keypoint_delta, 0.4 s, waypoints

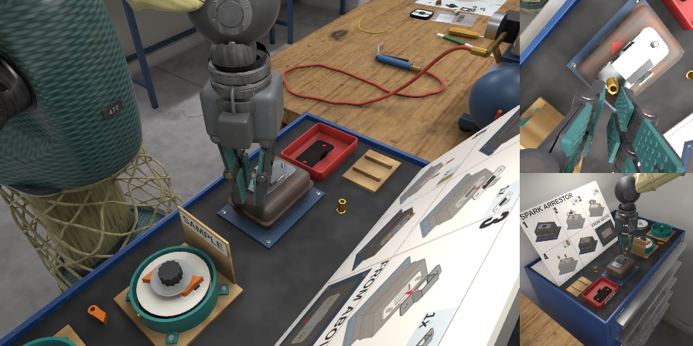R -29 346 367, 1 100 0, 98 -1 -21, 14. Camera 438, -4 67 74, 100 5 0

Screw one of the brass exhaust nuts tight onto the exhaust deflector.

R497500501515501499486501500
